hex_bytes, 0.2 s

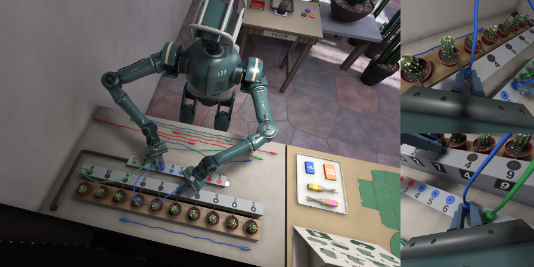R -145 1059 395, 26 71 -65, -92 -1 -38, 13. L -37 1019 259, -63 65 -41, -55 0 84, 13. Base. Camera 1919, 5 87 49, 100 -6 0

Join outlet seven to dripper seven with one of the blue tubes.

7F37F68048047F5802B948018008007FF7F17FEB93800800800
